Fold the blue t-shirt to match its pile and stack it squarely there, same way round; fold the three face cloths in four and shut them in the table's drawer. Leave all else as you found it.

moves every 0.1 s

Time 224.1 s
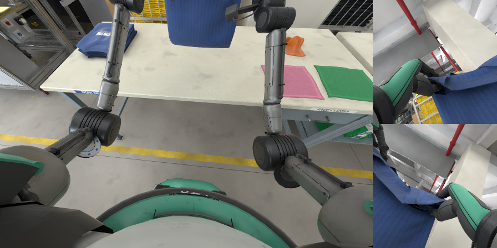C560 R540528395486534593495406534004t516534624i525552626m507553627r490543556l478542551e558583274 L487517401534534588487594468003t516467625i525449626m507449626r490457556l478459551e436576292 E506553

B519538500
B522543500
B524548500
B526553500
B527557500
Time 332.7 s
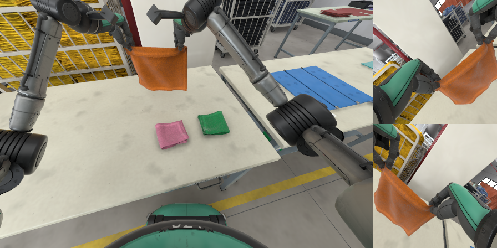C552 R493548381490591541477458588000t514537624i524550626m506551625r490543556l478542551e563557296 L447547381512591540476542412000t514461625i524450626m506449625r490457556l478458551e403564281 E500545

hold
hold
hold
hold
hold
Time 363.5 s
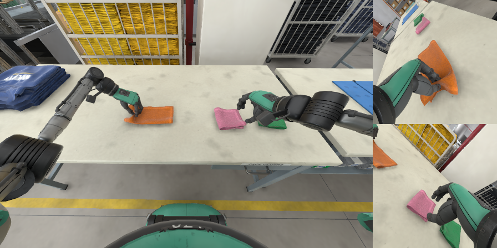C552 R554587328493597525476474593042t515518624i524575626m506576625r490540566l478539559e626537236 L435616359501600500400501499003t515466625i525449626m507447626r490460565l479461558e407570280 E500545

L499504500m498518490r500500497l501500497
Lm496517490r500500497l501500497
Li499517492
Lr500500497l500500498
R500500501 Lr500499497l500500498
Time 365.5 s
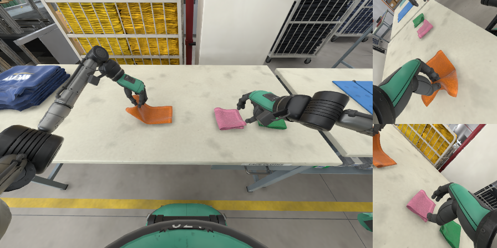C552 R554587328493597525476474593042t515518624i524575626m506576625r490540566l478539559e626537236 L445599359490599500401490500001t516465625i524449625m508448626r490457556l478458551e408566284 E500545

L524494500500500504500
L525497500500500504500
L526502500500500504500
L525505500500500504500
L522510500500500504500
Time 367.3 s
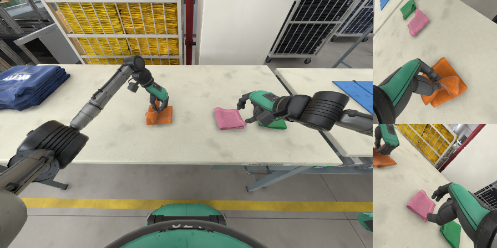C552 R554587328493597525476474593042t515518624i524575626m506576625r490540566l478539559e626537236 L465609359474597499403474500001t516465625i524450625m508448626r490457556l478458551e420569288 E500545

hold
hold
L501500499500500499500t503470487i497511495m497512493r500500501
L503500500500500498500t500491496i500494500m499495498r500502504l501502503
L503499500501500498500t499515500i501480501m500478500r500503508l501501505
L504499500501500497500t499523500i500475500m503474501r500502505l501502505
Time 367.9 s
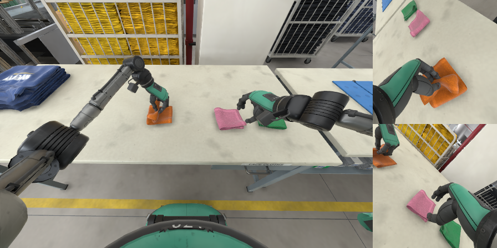C552 R554587328493597525476474593042t515518624i524575626m506576625r490540566l478539559e626537236 L466609359476597500403476500007t516464624i524442626m505442624r490459560l479460554e420569288 E500545

L503500500500500497500t499525500i499478499m502476500l500501503
L503500500500500497500t500512500i499487499m501489500r500500502
L503499500500500498500i500495500m500497500l500500502
L504499500500500498500t500499500r500500502
L504500500500500497500r500500502
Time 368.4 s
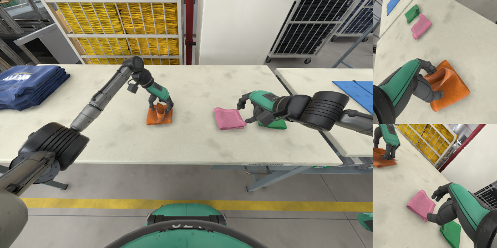C552 R554587328493597525476474593042t515518624i524575626m506576625r490540566l478539559e626537236 L468609359481598500402481500051t515486625i524420625m506420625r490460564l478460558e420570287 E500545

L503500500500500497500r500500502l500500502
L503500499500500497500
L503500500501500497500
L504500500501500497500
L503499500500500497500
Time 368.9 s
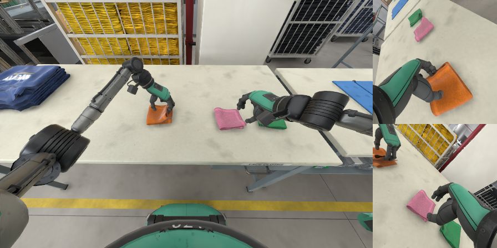C552 R554587328493597525476474593042t515518624i524575626m506576625r490540566l478539559e626537236 L469609359486599500401486499050t515485624i524421626m506421625r490460566l478461560e420571287 E500545

L503499500500500497500
L503500500
L503500500500500499500
hold
hold
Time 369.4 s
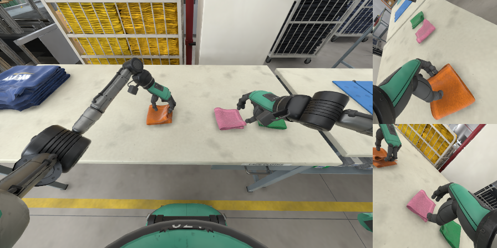C552 R554587328493597525476474593042t515518624i524575626m506576625r490540566l478539559e626537236 L471609359489599500401489499050t515485624i524421626m506421625r490460566l478460560e421571287 E500545

hold
L503499500500500498500t500506500i500495500m500494500
L507498500500500496500t500507500i500493500m500493500
L512496500500499494500
L514492500500496493500
L511487500500491494500
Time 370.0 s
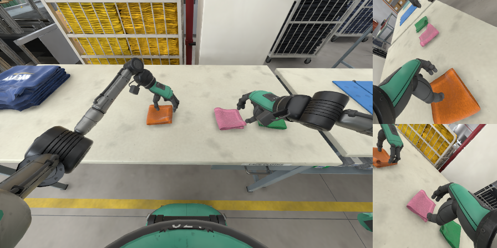C552 R554587328493597525476474593042t515518624i524575626m506576625r490540566l478539559e626537236 L475607359496600500400496497063t515492624i524414626m506414625r490460566l478461560e422572286 E500545

L505484499500487496500
L500485499501484498500
L497487499501483499500
L496490500500483500500e487503492
L495493500500483500500e488502492
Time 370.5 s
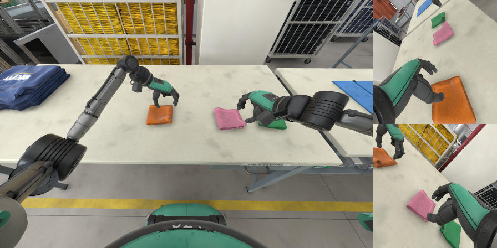C552 R554587328493597525476474593042t515518624i524575626m506576625r490540566l478539559e626537236 L476600359500600500404501471063t515492624i524414626m506414625r490460566l478460560e417575282 E500545

L495495500500483500500
L495496500500483500500
L494497499500483500500
L494497500500483500500
L494498500500483500500
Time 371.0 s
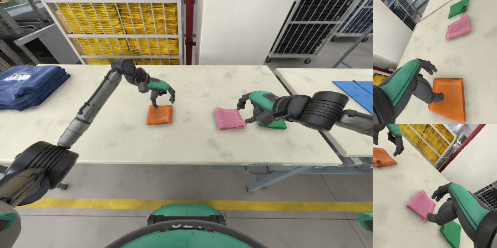C552 R554587328493597525476474593042t515518624i524575626m506576625r490540566l478539559e626537236 L473598359501600500418501443063t515492624i524414626m506414625r490460566l478460560e412577278 E500545

L493498500500483501500
L493498500500484501500
L494498500500484500500
L494499500500483500500
L494499500500483500500
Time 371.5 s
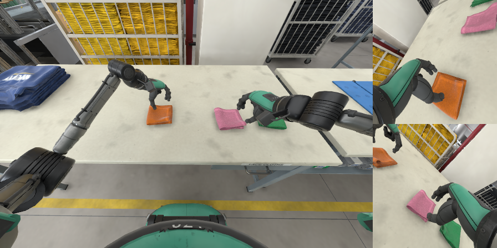C552 R554587328493597525476474593042t515518624i524575626m506576625r490540566l478539559e626537236 L470598359500600500438500421063t515492624i524414626m506414625r490460566l478460560e410579275 E500545

L495499500500483500500
L496500500500483500500
L496500499500483501500
L496500499500483501500
L496500500500484500500
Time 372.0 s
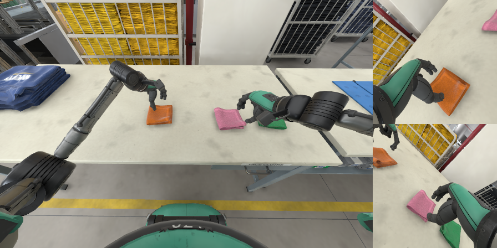C552 R554587328493597525476474593042t515518624i524575626m506576625r490540566l478539559e626537236 L467597359500600500465501406063t515492624i524414626m506414625r490460566l478460560e411581273 E500545

L497502500500484500500
L497502500501483501500
L498502499501483501500
L498502500500485500500
L498502500500487500500
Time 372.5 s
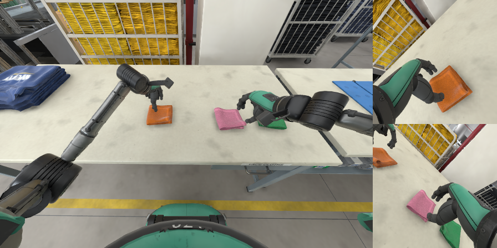C552 R554587328493597525476474593042t515518624i524575626m506576625r490540566l478539559e626537236 L466599359500600501493501400063t515492624i524414626m506414625r490460566l478460560e414583273 E500545

L498502500500490500500
L499501500500493500500
hold
hold
hold
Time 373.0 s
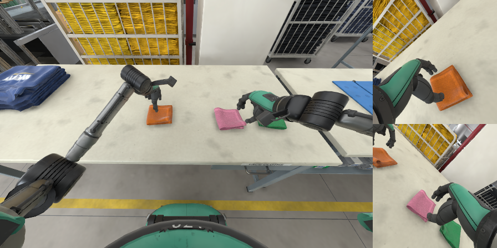C552 R554587328493597525476474593042t515518624i524575626m506576625r490540566l478539559e626537236 L465599359500600501504501400063t515492624i524414626m506414625r490460566l478460560e415584273 E500545

L500502499
L499505499
L499510498
L499513498500500501500
L499516498
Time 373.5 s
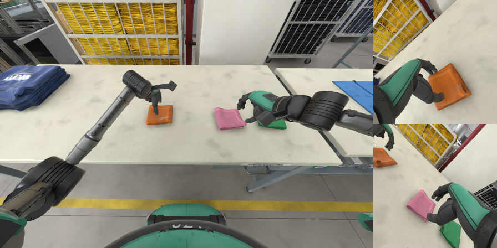C552 R554587328493597525476474593042t515518624i524575626m506576625r490540566l478539559e626537236 L465604358500600501504501400063t515492624i524414626m506414625r490460566l478460560e415585271 E500545

L499516499
L500516499
L500516499
L500512499
L500507499
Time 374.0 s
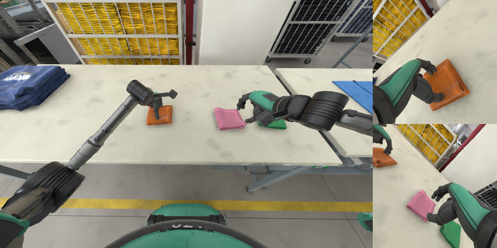C552 R554587328493597525476474593042t515518624i524575626m506576625r490540566l478539559e626537236 L465611358499600501504501400063t515492624i524414626m506414625r490460566l478460560e415587269 E500545

L500503500
hold
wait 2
L500500500
L500502500
L500503499
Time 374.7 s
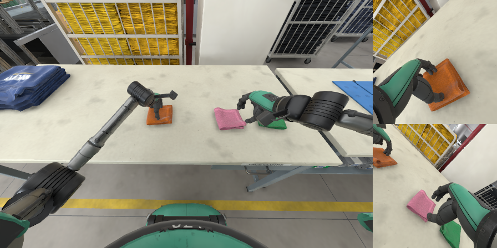C552 R554587328493597525476474593042t515518624i524575626m506576625r490540566l478539559e626537236 L465612358499600501504501400063t515492624i524414626m506414625r490460566l478460560e415587268 E500545

L500504499
L500504500
L499504500
L500503500
L500503500
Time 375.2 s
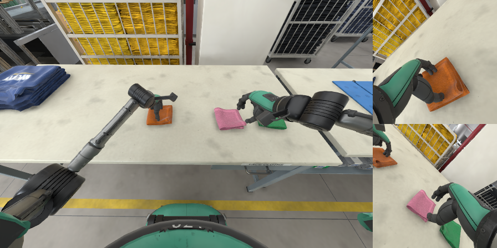C552 R554587328493597525476474593042t515518624i524575626m506576625r490540566l478539559e626537236 L465614358499600501504501400063t515492624i524414626m506414625r490460566l478460560e415588268 E500545

L500504500
L500504500
L500504500
L500504499t501501500
Lm500499500
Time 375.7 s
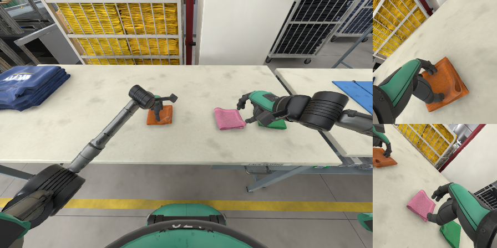C552 R554587328493597525476474593042t515518624i524575626m506576625r490540566l478539559e626537236 L465615358499600502504502400064t515493624i524414626m506414625r490460566l478460560e415588267 E500545

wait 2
Lt500494500i500504500m500505500
hold
L500504500i500505500
Lt500495500i500505500m500505500
L500504499t501495500i500505500m500505500
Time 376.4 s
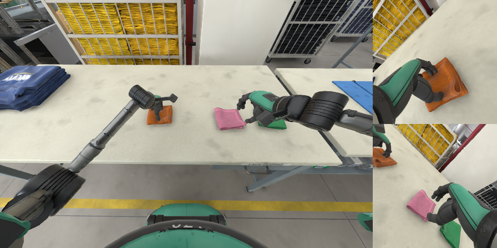C552 R554587328493597525476474593042t515518624i524575626m506576625r490540566l478539559e626537236 L465615358499600502504502400055t514489624i524418625m506419625r490460566l478460560e415588267 E500545

Li500505500
Lt501495500i500505500m500505500
Li500505500
Lt500495500i500505500m500504500
Li500505500m500504500
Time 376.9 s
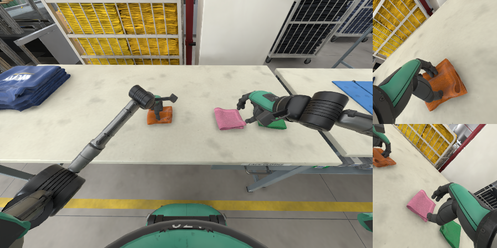C552 R554587328493597525476474593042t515518624i524575626m506576625r490540566l478539559e626537236 L465615358499600502504502400046t515485624i524424626m506424625r490460566l478460560e415588267 E500545

Lt500495500i500506500m500504500
Li500506500m500504501
Lt501495500i500506500m500504501
Li500506500m500504500
L500505499t500495500i500506500m500505500
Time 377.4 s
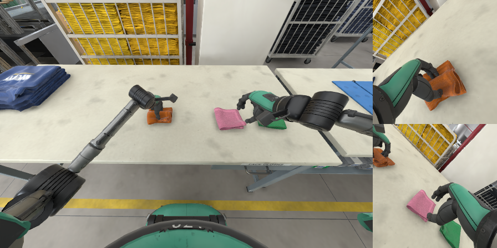C552 R554587328493597525476474593042t515518624i524575626m506576625r490540566l478539559e626537236 L465615358499600502504502400036t515482624i524431626m506430625r490460566l478460560e415588267 E500545

Lt500495500i500507500m500505500
Lt500495500i499507499m500505500
Lt501494500i499508499m500505500
L499504499t501494500i500507499m500505500
Lt501494500m500505500
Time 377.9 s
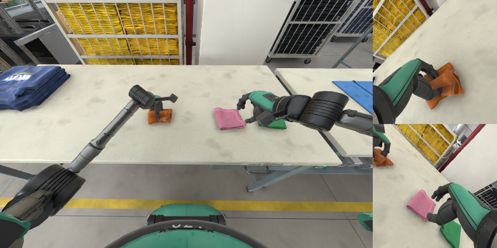C552 R554587328493597525476474593042t515518624i524575626m506576625r490540566l478539559e626537236 L465615358500600502504502400024t515478625i524440625m506438625r490460566l478460560e415588267 E500545

Lt500493500i500505500m500505500
L500505500t500493499i499505500m500505500
Lt500492499i499505500m500505500
L500505499499500500500t500494500i500507500m500505500
Lt501497500i500507500m500505500
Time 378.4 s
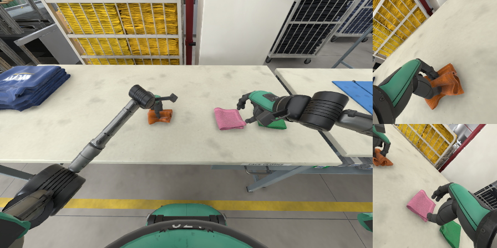C552 R554587328493597525476474593042t515518624i524575626m506576625r490540566l478539559e626537236 L465615358500600502504502400015t514474625i524445627m506443626r490460566l478460560e415588268 E500545

L499504499i500508499m500506500
Li499508498m500506499
Li499504499m500507499
Lt501489498i498506498m499504498
Lt502475493i496510496m499509495r500500498l501500498
Lt504464487i495516493m498514491r500500497
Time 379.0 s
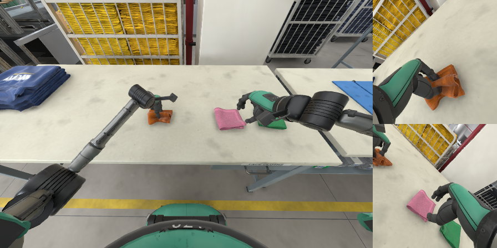C552 R554587328493597525476474593042t515518624i524575626m506576625r490540566l478539559e626537236 L465615358500600501504501400010t514474625i524450626m506447626r490460566l478461559e415588268 E500545

Lt504463485i494518492m498516491l501500497
L500504499t505464485r500500497
Li496518491r500500497l501500498
L500504499t505463485m497516492r500500497l501500498
Lm497516491r500500497l500500498
